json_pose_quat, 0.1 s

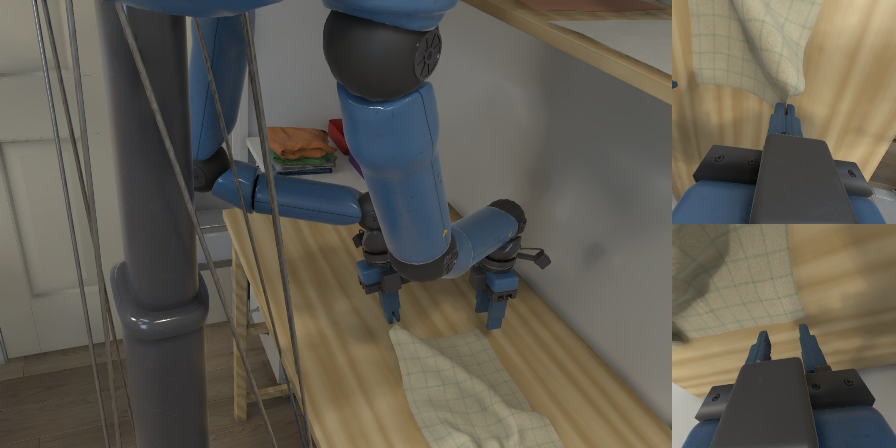R 514 0 852, 7 -2 -100, 18 98 -1, 42. L 320 53 863, 18 -19 -97, -97 14 -20, 3. Base. Camera -234 -774 1665, 38 76 -52, 91 -41 7
{"right": {"position": [0.514, 0.000, 0.852], "rotation": [0.034, 0.091, 0.995, -0.009], "gripper": 0.042}, "left": {"position": [0.320, 0.053, 0.863], "rotation": [0.004, -0.644, 0.754, -0.131], "gripper": 0.003}, "base": [0.000, 0.000, 0.000]}

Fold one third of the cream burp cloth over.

{"right": {"position": [0.513, 0.005, 0.848], "rotation": [0.034, 0.065, 0.997, -0.010]}, "left": {"position": [0.317, 0.055, 0.860], "rotation": [0.002, -0.642, 0.755, -0.133], "gripper": 0.006}}
